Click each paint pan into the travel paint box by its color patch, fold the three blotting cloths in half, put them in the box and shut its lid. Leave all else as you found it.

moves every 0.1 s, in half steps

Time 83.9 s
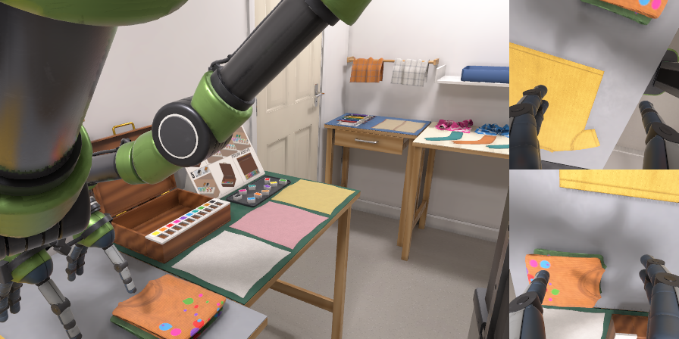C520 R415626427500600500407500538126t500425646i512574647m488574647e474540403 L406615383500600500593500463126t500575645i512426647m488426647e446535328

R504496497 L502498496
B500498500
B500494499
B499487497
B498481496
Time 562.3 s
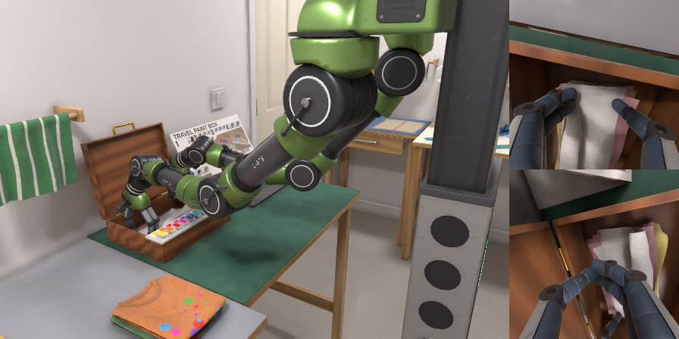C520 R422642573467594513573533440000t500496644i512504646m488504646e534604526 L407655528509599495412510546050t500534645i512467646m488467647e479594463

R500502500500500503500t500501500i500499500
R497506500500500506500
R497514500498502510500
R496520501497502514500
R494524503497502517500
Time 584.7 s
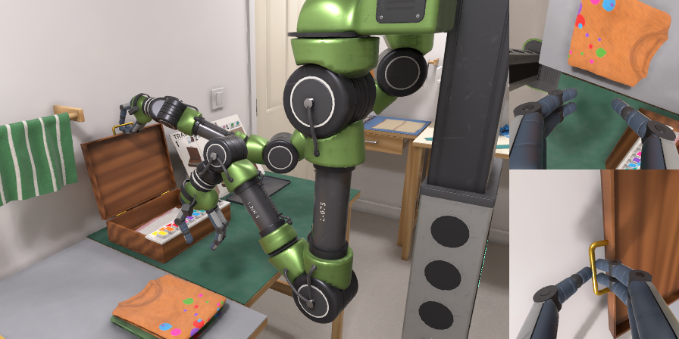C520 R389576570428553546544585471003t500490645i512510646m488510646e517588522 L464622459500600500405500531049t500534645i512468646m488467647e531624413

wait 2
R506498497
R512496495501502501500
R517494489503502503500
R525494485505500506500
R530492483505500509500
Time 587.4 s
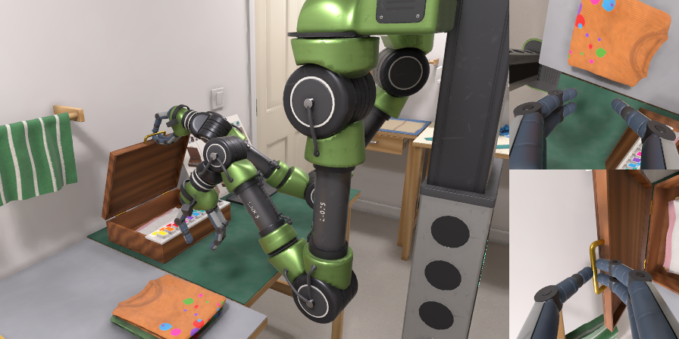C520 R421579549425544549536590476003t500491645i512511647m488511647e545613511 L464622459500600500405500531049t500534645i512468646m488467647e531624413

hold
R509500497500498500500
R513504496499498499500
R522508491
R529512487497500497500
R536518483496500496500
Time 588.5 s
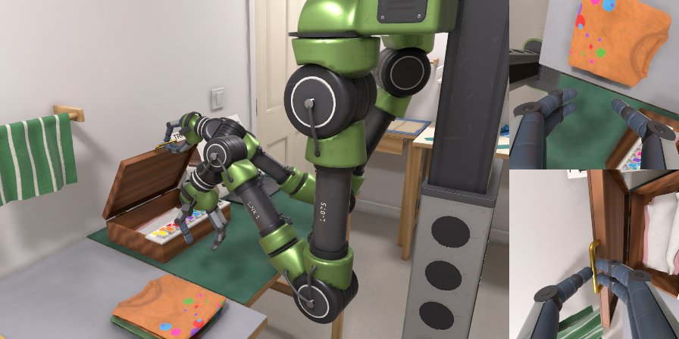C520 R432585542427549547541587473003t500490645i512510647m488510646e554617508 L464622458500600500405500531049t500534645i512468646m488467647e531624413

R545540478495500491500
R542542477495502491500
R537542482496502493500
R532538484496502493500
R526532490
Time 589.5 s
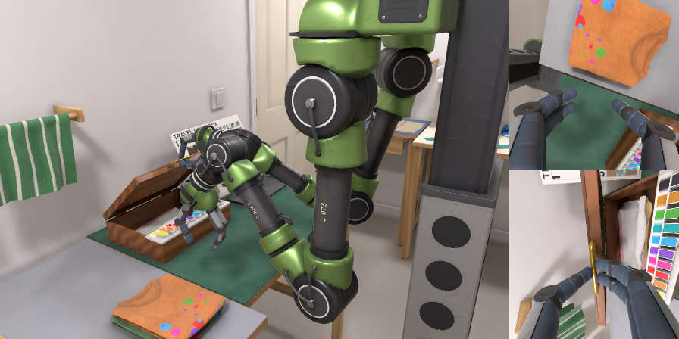C520 R442595535430556545547583469002t500491644i512510647m488510646e565621506 L464622458500600500405500531049t500534645i512468646m488467647e531624413

hold
R503508503
R507512499500502500500
R513518493
R519522491
R523530487i500490495
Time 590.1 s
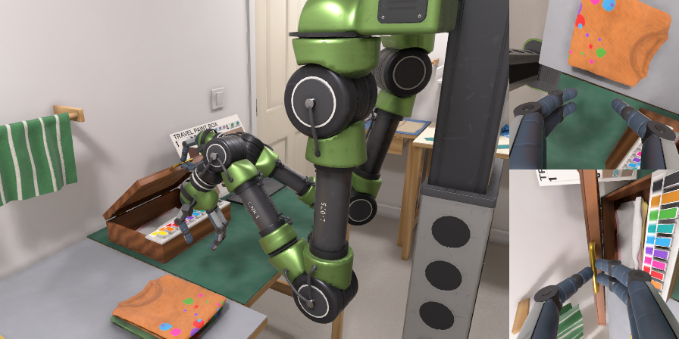C520 R444597534430556545546583469002t500491644i512510647m488510646e567622506 L464622458500600500405500531049t500534645i512468646m488467647e531624413

R527534485
R529540484
R529544484
R527548485t500503499i500495498m500495498
R527550485t500502499i500497499m500497499
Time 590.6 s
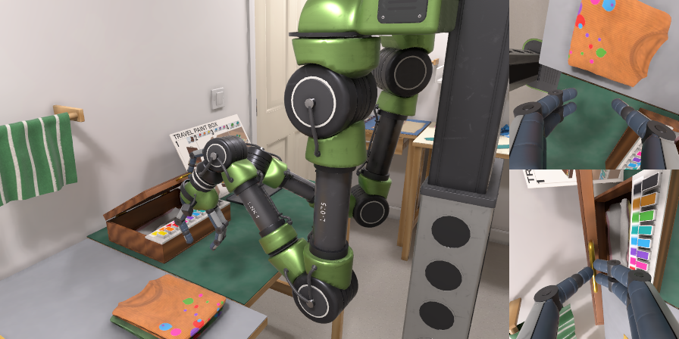C520 R450606530430556545546583469001t500490645i512508645m488508646e575623506 L464622458500600500405500531049t500534645i512468646m488467647e531624413

R525554485501500504500
R525554485504500507500
R523556487505500509500
R522556488507500510500
R520556489507500510500
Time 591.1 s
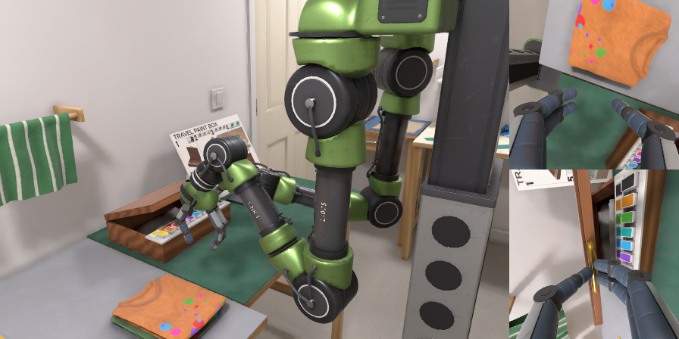C520 R455617527428551547542586472001t500490644i512508645m488509646e585624506 L464622459500600500405500531049t500534645i512468646m488467647e531624414

R517558489507500510500
R516556491505500509500
R513554493505500509500
R512548495504500507500
R507542496504500507500
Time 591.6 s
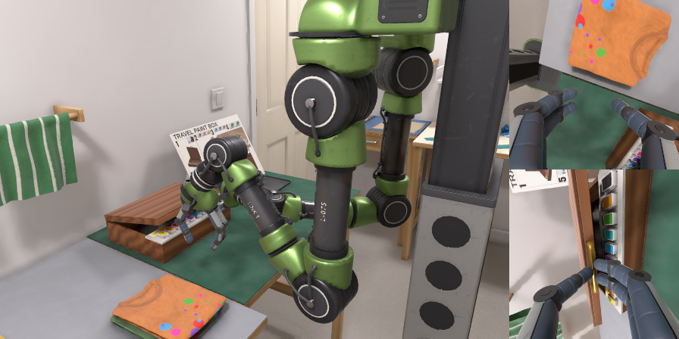C520 R458627525425544549537590475001t500490644i512508645m488509646e591624507 L464622458500600500405500531049t500534645i512468646m488467647e531624414

R506532497
R504524499503500503500
hold
R501506501501500501500
hold
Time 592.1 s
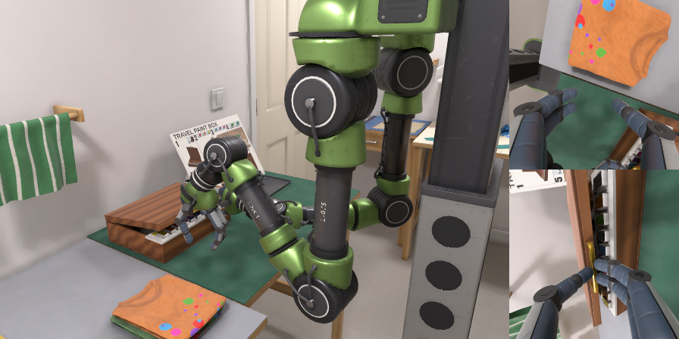C520 R458631524424542549535591476001t500490644i512508646m488509646e592624507 L464622459500600500405500531049t500534645i512468646m488467647e531624413

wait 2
R499502501t500502500i500497499m500496498
R500506500501500501500
R501508499501500504500
R503512500503500506500m500495498
R503514500503500506500
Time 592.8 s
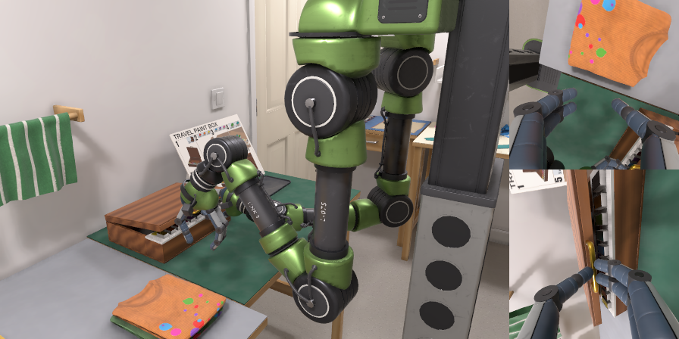C520 R459632524423540550533591477001t500491645i512509646m488509646e592624507 L464622459500600500405500531049t500534645i512468646m488467647e531624413

R503516500505500506500
R501516499505500506500
R500516500
R500516500503500506500
R501516501503500506500
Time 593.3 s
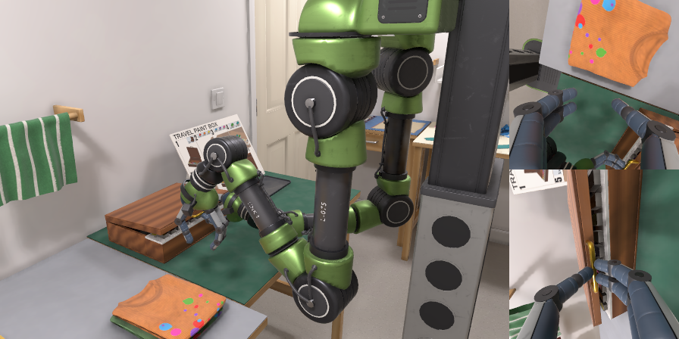C520 R459635524422536551530593480001t500491645i512509646m488509646e592624507 L464622459500600500405500531049t500534645i512468646m488467647e531624414

R501516501503500506500
R500516500503500506500
R500516500503500506500
R500514500503500506500
R500514500504500504500
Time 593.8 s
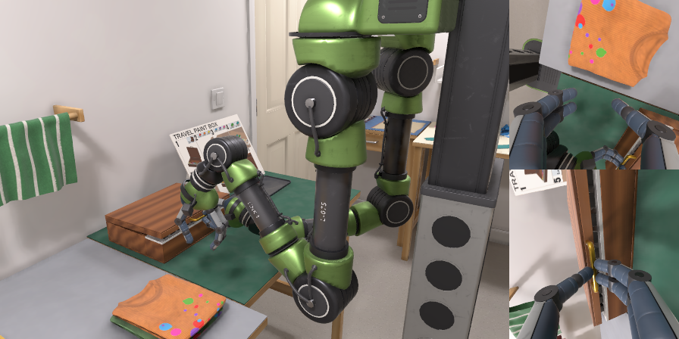C520 R459638524420532552526595482001t500491645i512509646m488509646e592624507 L464622459500600500405500531049t500534645i512468646m488467647e531624413

R499512501504500504500
R499512501
R500510503501500504500
R499510501501500504500
R499510501501500504500
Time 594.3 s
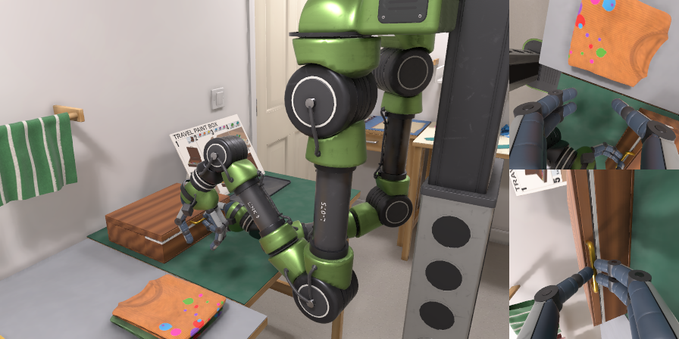C520 R459641524420529552524596483001t500491645i512509646m488509646e592624507 L464622459500600500405500531049t500534645i512468646m488467647e531624413

R499510501504500504500
R499510501
R499512501503500503500
R500498500500500500500t500504499i500498500m500498499
R500496503i500499500
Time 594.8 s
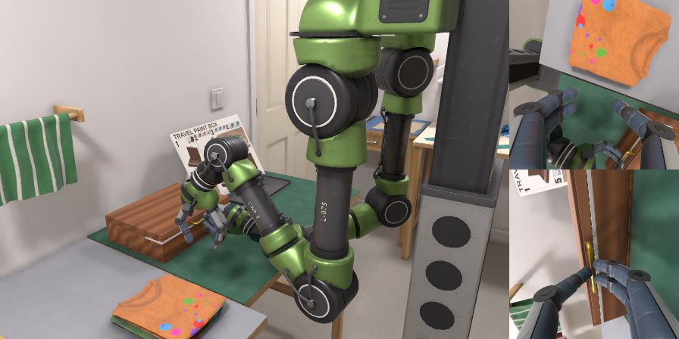C520 R460642523419526553521597485001t500489645i512507645m488507645e591624507 L464622458500600500405500531049t500534645i512468646m488467647e531624413

Rt500505498m500499500
hold
Rt500503499i500498499
R499500501m500497499
R503498500i500497499
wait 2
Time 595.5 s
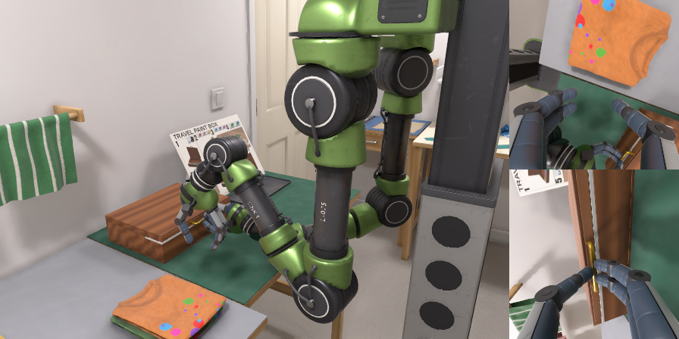C520 R460641523419527553522596485000t500491645i512508646m488508646e592624507 L464622459500600500405500531049t500534645i512468646m488467647e531624413

hold
R503498500
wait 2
Rm500497499
hold
R500500500t500501500i500499500m500499500
R497502503t500499500i500501500m500501500
R497502503500500503500t500498500i500502500m500502500
Rt500497500i500504500m500504500
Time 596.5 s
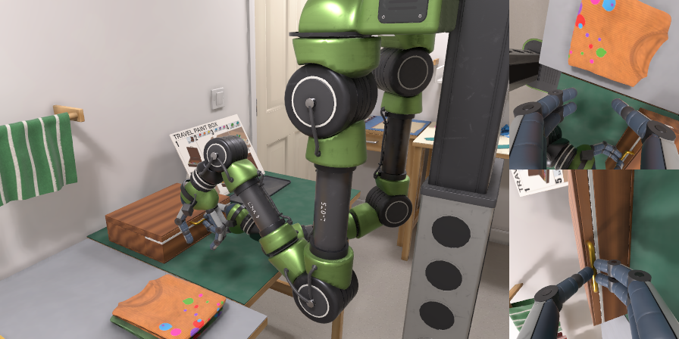C520 R460641524419526552521597485002t500490645i512509646m488509645e591624507 L464622459500600500405500531049t500534645i512468646m488467647e531624413

Rt500496500i500505500m500505500
R499500501500500500500t500489500i500510500m500511500
Rt500478500i500518501m500518501
Rt500473500i500524501m500524501
Rt500473501i500527501m500527501
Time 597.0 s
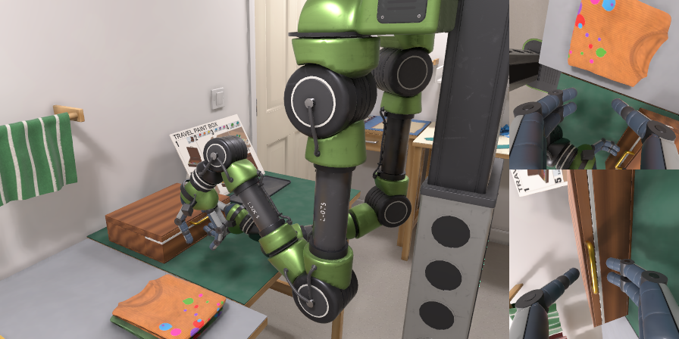C520 R459641524419526552521597485047t500466645i512530647m488530647e591624507 L464622459500600500405500531049t500534645i512468646m488467647e531624413

Rt500483500
hold
hold
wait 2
R504498499
R506498497
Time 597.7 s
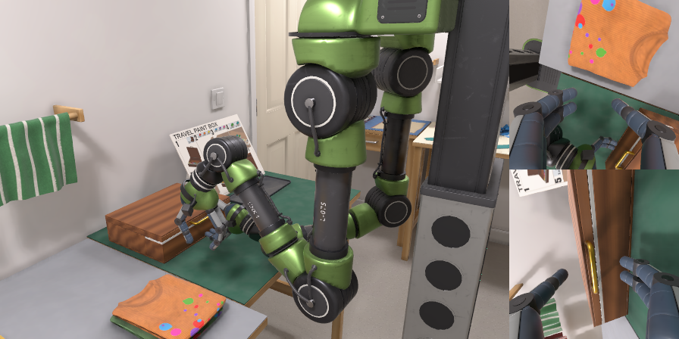C520 R459641524419526552521597485075t500453645i512545647m488545647e591624507 L464622459500600500405500531049t500534645i512468646m488467647e531624413

R507496496
R509496495
R513494493
R517494489
R526492484
